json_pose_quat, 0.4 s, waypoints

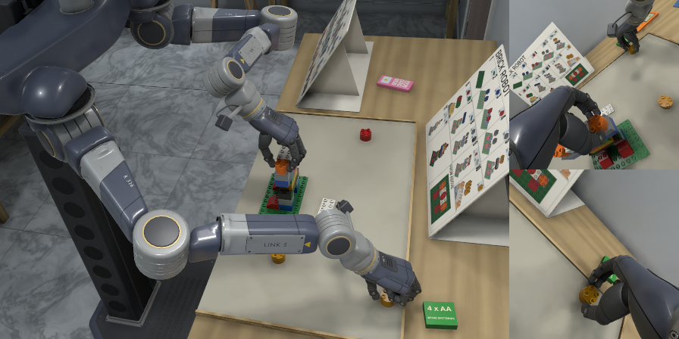R 689 -222 32, 0 0 -100, 98 21 0, 36, tips 15 21 125, 24 72 125, 6 72 126, -10 40 66, -22 39 60. L 430 -11 168, 1 0 -100, -100 4 -1, 25, tips 15 -26 124, 24 -67 125, 6 -66 124, -10 -43 56, -22 -42 51. Base. Camera 667 -897 976, -24 71 -67, 97 24 -9
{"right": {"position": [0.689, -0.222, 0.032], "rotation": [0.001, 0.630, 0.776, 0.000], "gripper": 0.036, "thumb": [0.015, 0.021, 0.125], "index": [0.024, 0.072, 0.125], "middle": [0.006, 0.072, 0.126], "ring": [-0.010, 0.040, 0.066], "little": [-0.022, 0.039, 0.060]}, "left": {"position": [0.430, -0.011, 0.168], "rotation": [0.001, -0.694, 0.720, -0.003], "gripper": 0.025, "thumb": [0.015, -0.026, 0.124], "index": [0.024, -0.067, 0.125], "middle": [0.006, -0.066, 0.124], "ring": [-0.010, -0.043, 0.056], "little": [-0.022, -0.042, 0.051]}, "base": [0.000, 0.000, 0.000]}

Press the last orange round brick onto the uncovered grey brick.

{"right": {"position": [0.690, -0.222, 0.029], "gripper": 0.012, "thumb": [0.015, 0.028, 0.125], "index": [0.024, 0.065, 0.125], "middle": [0.006, 0.063, 0.126], "little": [-0.021, 0.039, 0.060]}, "left": {"position": [0.430, -0.010, 0.170], "rotation": [0.000, -0.695, 0.719, 0.002], "gripper": 0.039, "thumb": [0.015, -0.017, 0.123], "index": [0.024, -0.077, 0.125], "middle": [0.006, -0.076, 0.125], "ring": [-0.010, -0.042, 0.058], "little": [-0.022, -0.041, 0.052]}}
